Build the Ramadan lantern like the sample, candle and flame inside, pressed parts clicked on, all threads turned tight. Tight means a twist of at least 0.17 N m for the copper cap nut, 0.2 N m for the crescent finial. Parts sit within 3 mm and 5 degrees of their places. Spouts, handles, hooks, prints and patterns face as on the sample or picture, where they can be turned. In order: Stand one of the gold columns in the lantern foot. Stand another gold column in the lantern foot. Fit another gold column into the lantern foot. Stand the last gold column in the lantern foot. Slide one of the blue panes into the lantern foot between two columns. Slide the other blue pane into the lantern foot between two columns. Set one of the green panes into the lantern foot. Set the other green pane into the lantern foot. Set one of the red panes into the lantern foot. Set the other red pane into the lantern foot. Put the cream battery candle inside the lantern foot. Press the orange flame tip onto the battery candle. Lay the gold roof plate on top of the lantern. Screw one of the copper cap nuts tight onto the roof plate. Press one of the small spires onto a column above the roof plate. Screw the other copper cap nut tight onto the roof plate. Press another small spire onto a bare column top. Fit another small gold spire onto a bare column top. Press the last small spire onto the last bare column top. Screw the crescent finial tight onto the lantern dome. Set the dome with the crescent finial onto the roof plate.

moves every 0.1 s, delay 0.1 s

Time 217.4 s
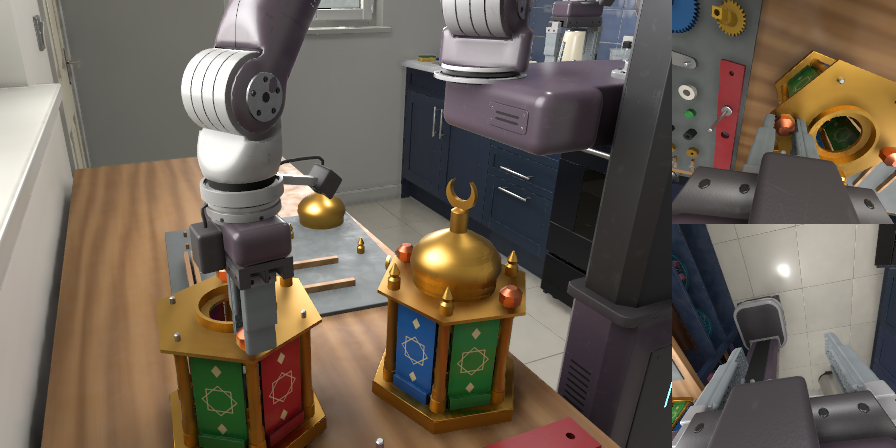C522 R625532556500600501592499539094e633422512 L481572359501600501456500590023e510465397

L501499500501534501500
L501499500501548501500
L500499499501555501500
L500499500501555500500
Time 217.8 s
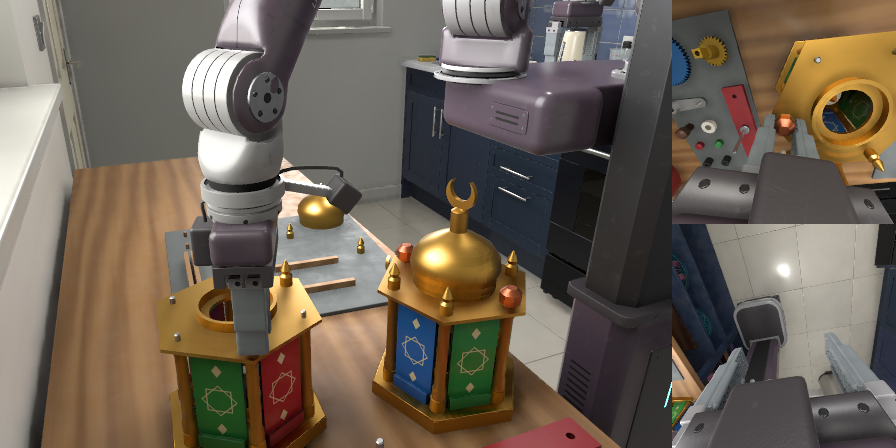C522 R625532556500600501592499539094e633422512 L481572358501600501505499600023e510465397

L499499500501556500500
L499499500501553500500
L499499501501541500500
L500499501501526500500
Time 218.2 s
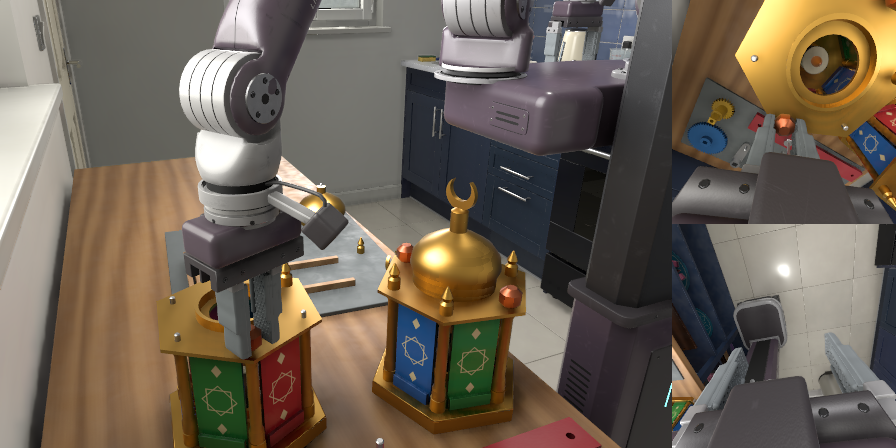C522 R625532556500600501592500539094e633422512 L481572357501600501576499565023e510466396

L500499502501520500500
L500499502501519500500
L500499502501519500500
L500499502501521500500
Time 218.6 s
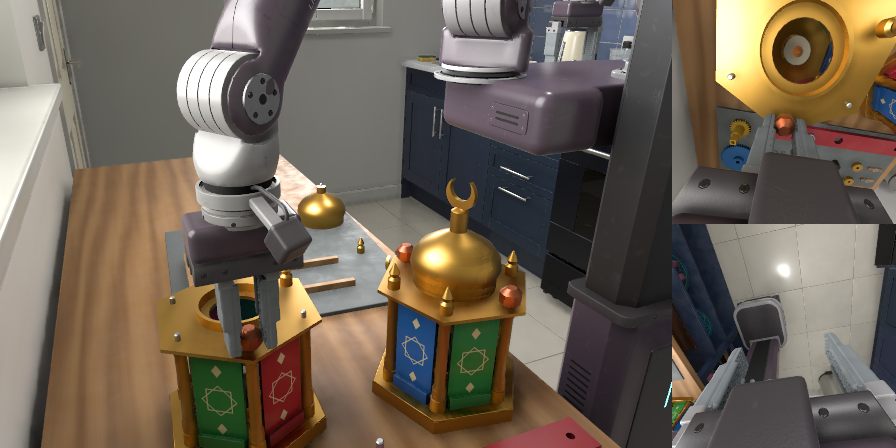C522 R625532556500600501592499539094e633422512 L480572357501600501594499534023e509466396

L499499502501534500500
L499499502501546500500
L499499502501544500500
L500499503501533500500
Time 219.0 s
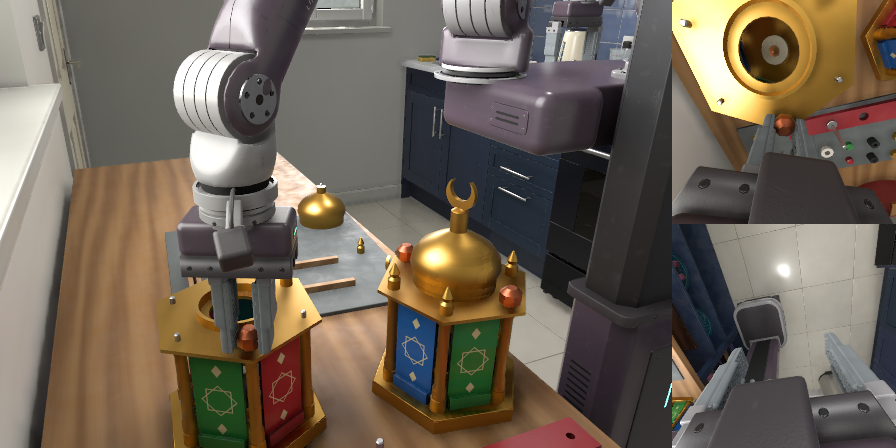C522 R625532556500600501592499539094e633422512 L480572357501600501599500486023e509466396

L500499502501519500500
hold
L501499502500501500500
hold
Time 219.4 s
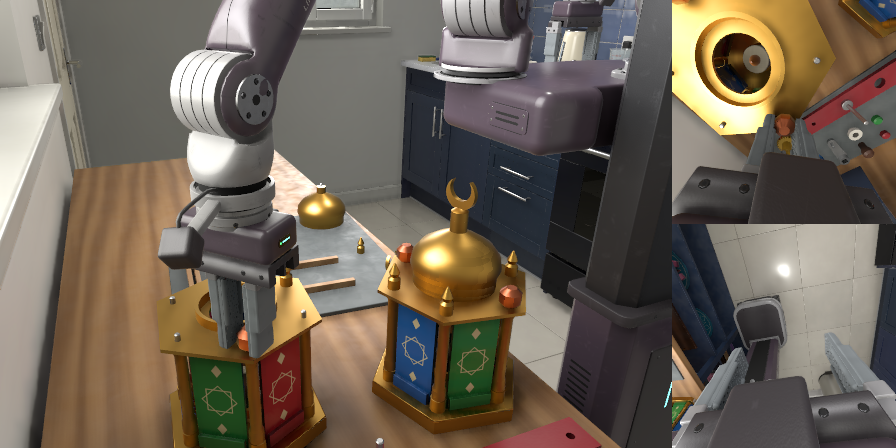C522 R625532556500600501592499539094e633422512 L479572357501600501590500456023e509466396

hold
L501498502500500500510
L501496502500498500507
L502494503500487500500
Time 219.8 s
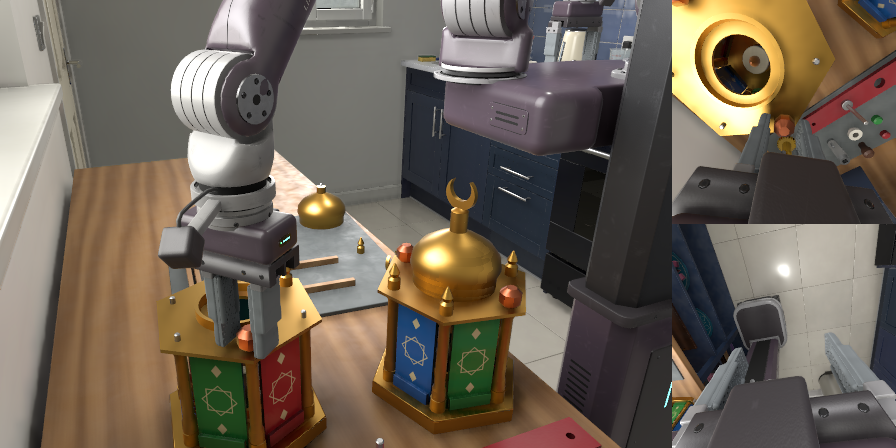C522 R625532556500600501592499539094e633422512 L479572357501600501590500456031e509466396

L502494504500474500500
L502496503500460500500
L501498502500449500500
L501499501500445500500
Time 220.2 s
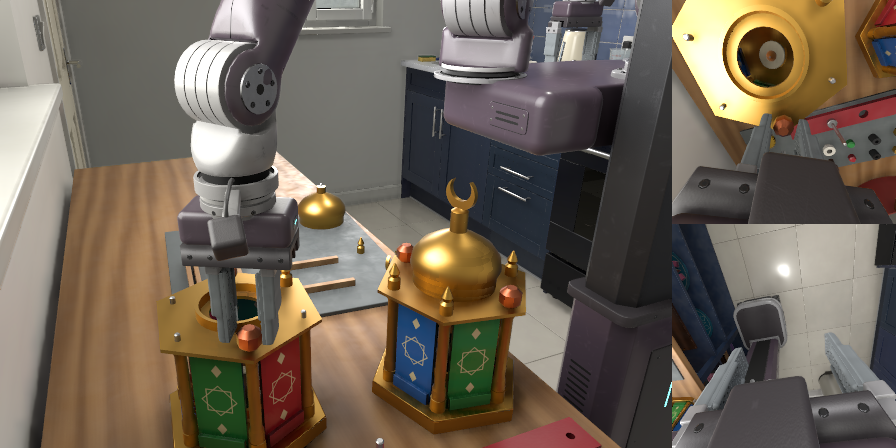C522 R625532556500600501592499539094e633422512 L480570358501600501600499500030e509464397

L501499501500444499500
L501499501500444499500
L500499501499443499500
L501499501499443500500
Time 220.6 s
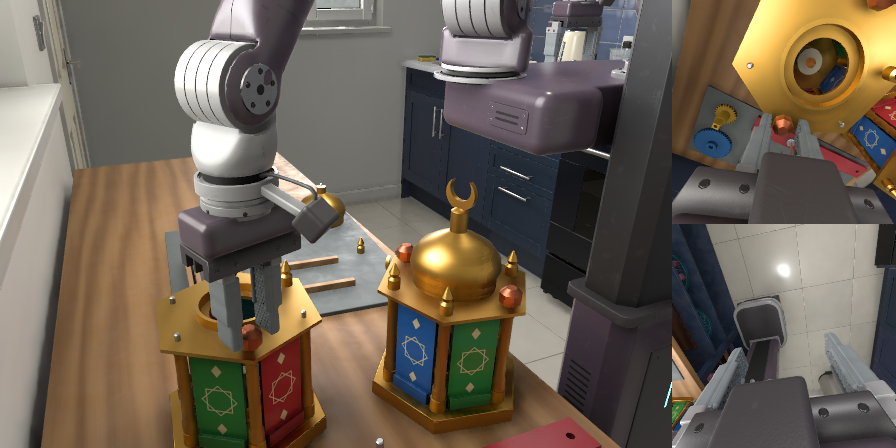C522 R625532556500600501592499539094e633422512 L480570358501600502567498574030e509464397

L501499501500444500500
L501499501500444500500
L500499501500443500500
L501499501500444499500
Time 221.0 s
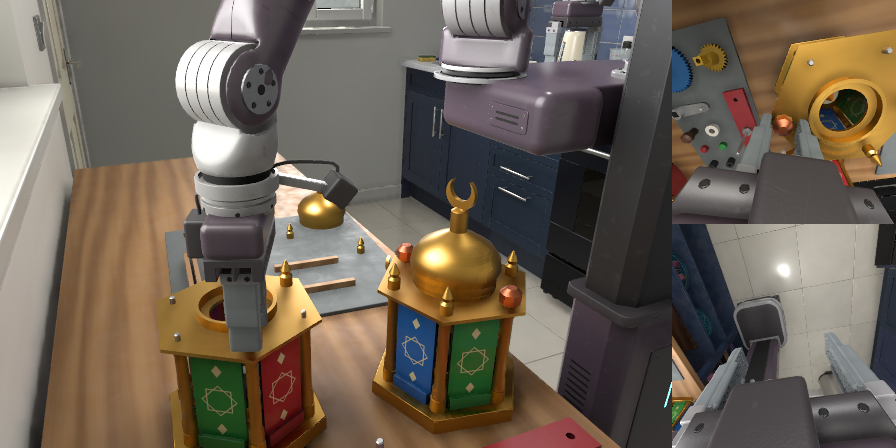C522 R625532556500600501592499539094e633422512 L480571358500600501490499599030e509464397

L501498501500444499500
L501499501500444500500
L501499501500443500500
L501499501500444500500
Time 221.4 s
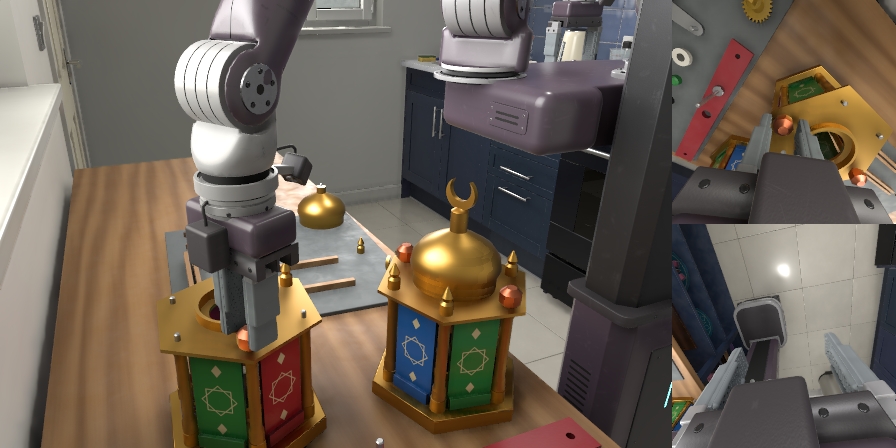C522 R625532556500600501592499539094e633422512 L480571358500600501419499559030e509464397

L501499501500443499500
L501499501500443499500
L500499501499444500500
L500499501499445500500
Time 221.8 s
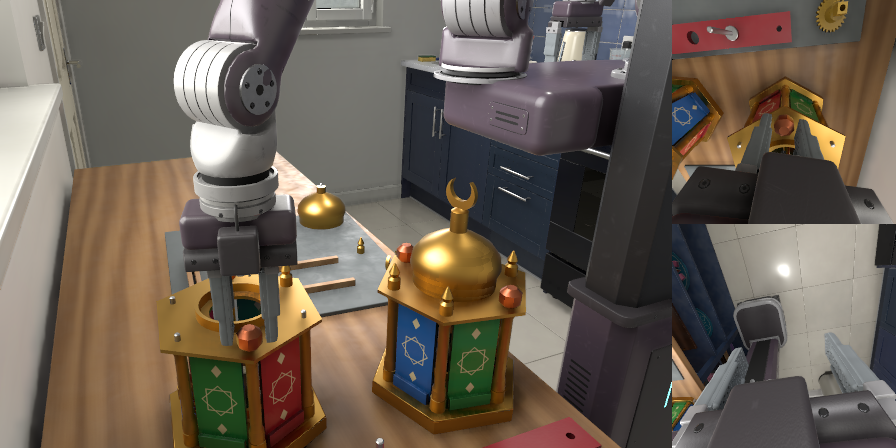C522 R625532556500600501592499539094e633422512 L480571358501600502401501488030e509464397

L501499501500445500500
L501498501500444500500
L501499501500443499500
L501499501500443499500
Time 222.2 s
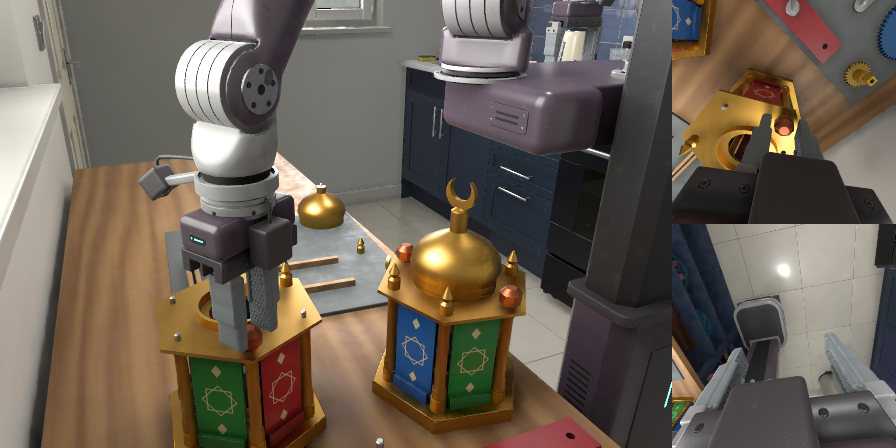C522 R625532556500600501592499539094e633422512 L480570358500600502442501419030e509464397

L501499501499446500500
L501502501499454500500
L501505501500466500500
L500503501500482500500
